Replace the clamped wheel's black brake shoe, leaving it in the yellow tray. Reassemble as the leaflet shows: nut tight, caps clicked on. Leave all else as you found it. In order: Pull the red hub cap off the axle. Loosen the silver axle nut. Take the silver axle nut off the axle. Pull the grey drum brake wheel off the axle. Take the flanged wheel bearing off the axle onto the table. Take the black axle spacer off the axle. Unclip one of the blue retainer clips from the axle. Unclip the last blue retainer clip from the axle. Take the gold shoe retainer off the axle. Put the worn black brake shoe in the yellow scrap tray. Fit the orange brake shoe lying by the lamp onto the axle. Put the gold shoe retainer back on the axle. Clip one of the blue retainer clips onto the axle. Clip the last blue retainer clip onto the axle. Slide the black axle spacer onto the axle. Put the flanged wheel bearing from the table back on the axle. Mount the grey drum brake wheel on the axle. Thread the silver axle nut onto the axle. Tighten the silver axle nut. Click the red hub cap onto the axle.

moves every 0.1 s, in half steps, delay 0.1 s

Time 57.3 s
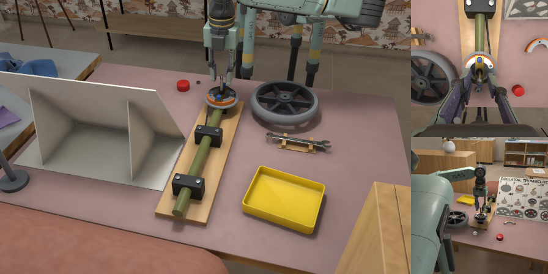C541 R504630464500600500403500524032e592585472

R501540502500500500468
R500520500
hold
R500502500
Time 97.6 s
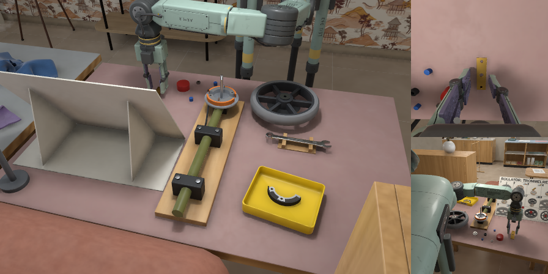C541 R452653492501600500403501524037e539595472

R497502499
hold
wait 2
R500512500
R500522500
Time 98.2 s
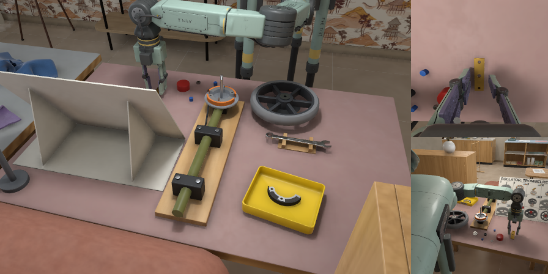C541 R451653492500600500403500524037e539596472

R502522499
R502514499
R500508500
hold
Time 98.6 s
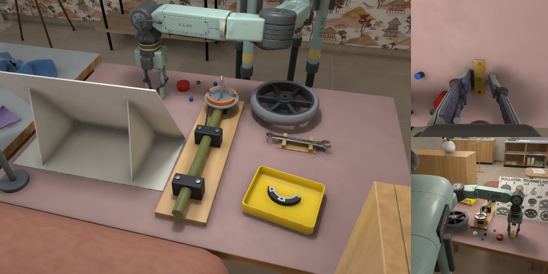C541 R452657492500600500403500524037e539597471

R500504500
R500504500500500500464
hold
hold
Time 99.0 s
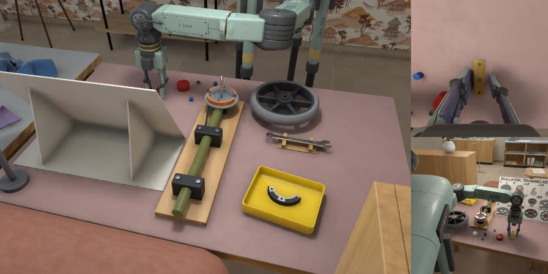C541 R451657492500600500403500524033e539598471

hold
hold
hold
hold
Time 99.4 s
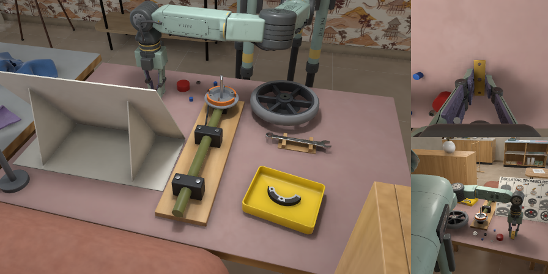C541 R451657492500600500403500524022e539598471

hold
hold
hold
hold
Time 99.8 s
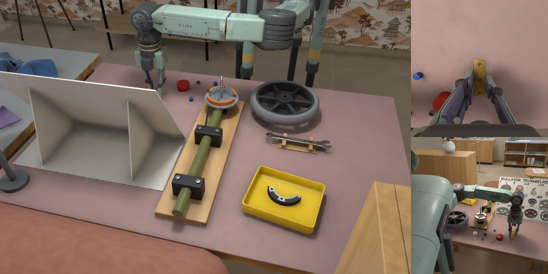C541 R451657492500600500403500524021e539598471

hold
R502476499
R504446500
R513418494
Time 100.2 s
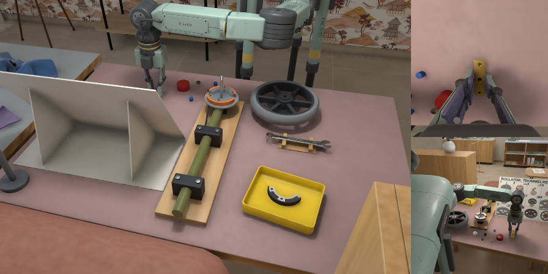C541 R452652492500600500403500524021e540595471

R523408488
R536410479
R552416474500500500500
R566432467
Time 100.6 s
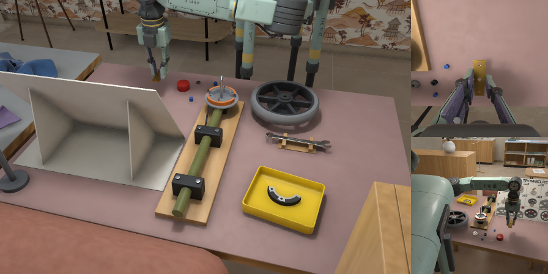C541 R458635489500600500403500524021e544588472

R577446460
R583460456
R588470455
R591480453
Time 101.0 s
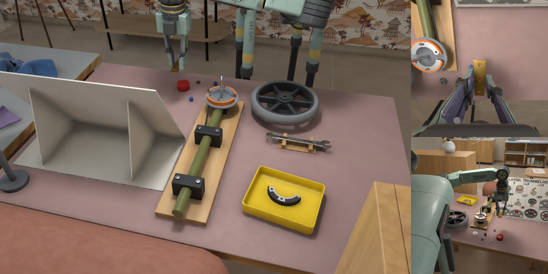C541 R474625480499600500403499524021e560583470

R591486453
R590492451
R587494454
R577498460
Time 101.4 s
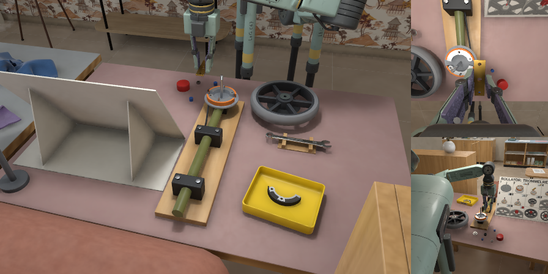C541 R494622470499600500403499524021e579584470

R559498469
R532500484
hold
R500500500
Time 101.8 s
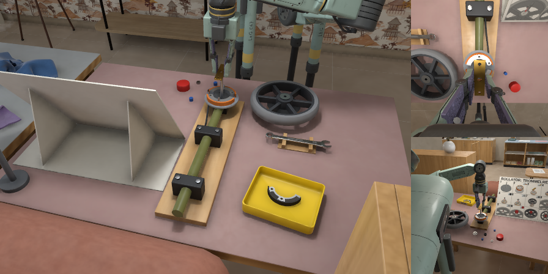C541 R504621465500600500403500524021e591586471

hold
R500502500
R499512498
R501522497
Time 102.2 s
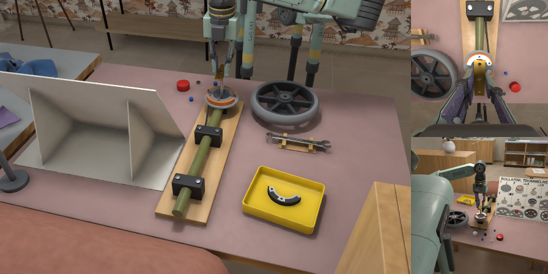C541 R504622465500600500403500524021e590586471

R501528497500502500500
R500524500
R498514501
hold
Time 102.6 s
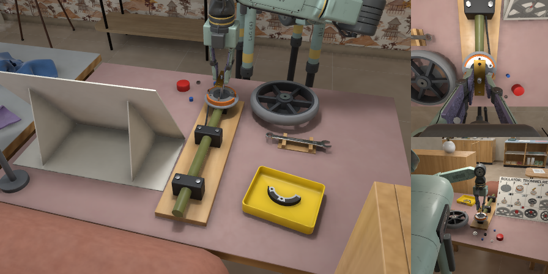C541 R504627465500600500403500525021e591589470

hold
R500516500
R500534500
R500544500
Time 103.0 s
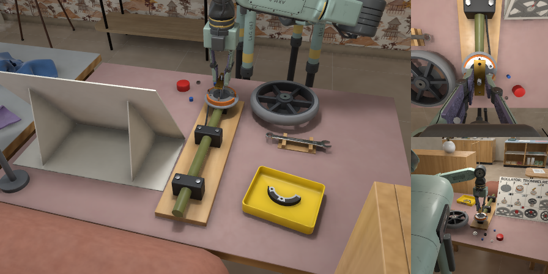C541 R504629465500600500403500525021e591590470

R500542500
R500536500
R500526500
R500514500
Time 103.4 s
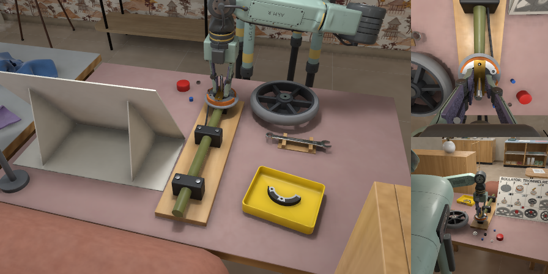C541 R504638465500600500403500525021e592594469

hold
hold
R500500500500500500515
hold
hold
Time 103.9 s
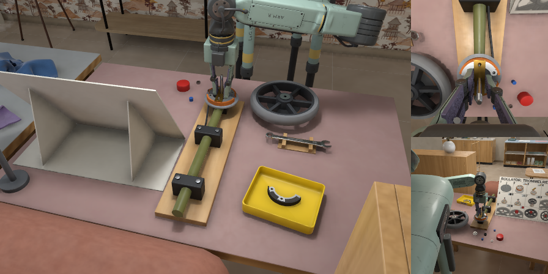C541 R504639465500600500403500525022e593595469

hold
hold
hold
R500496500
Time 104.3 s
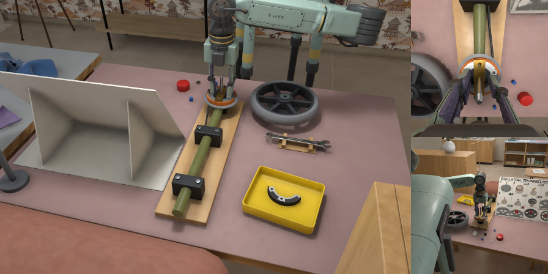C541 R504639465500600500403500525036e593595469

R500476500
R500450500
R500426500
R499414503
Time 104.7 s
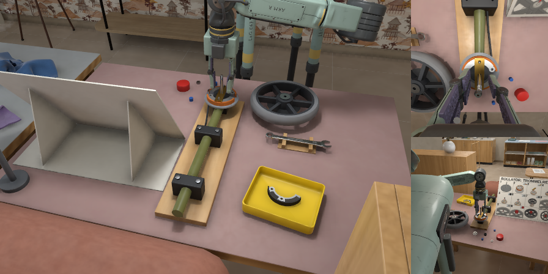C541 R504629465500600500403500525036e592590470

R499428510
R498456523
R494496547
R491528568500500500490
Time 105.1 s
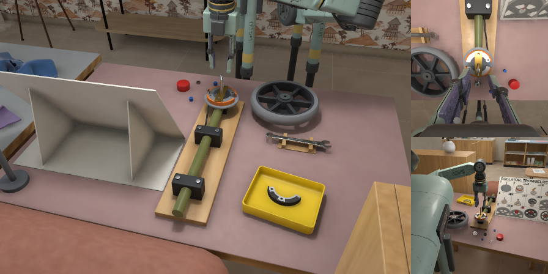C541 R504619468500600500403500525036e590585471

R491550582
R491562582
R490570580
R491572578e486510493
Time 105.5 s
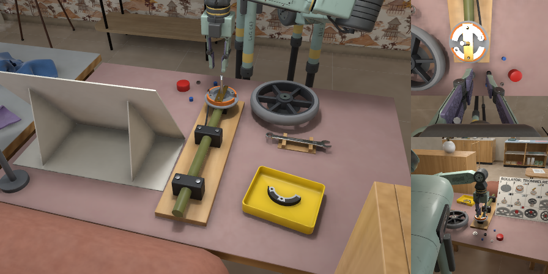C541 R502630485500600499403500525026e589586470

R492574576
R494570568
R494562556
R496544538
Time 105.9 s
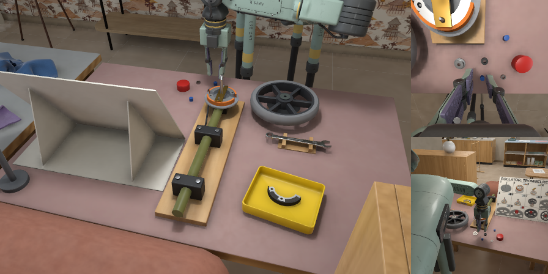C541 R500646500500600499403500525026e585589469

R498526523
R498514511
R498506504
hold
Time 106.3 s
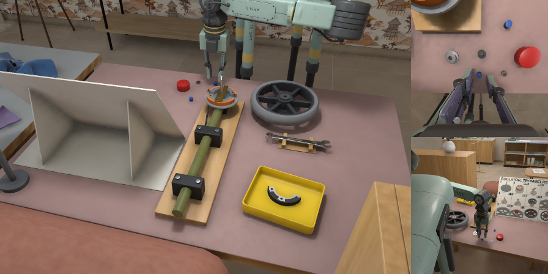C541 R499651505500600500403500525026e582591468

hold
R500514500
R500528500
R500530500
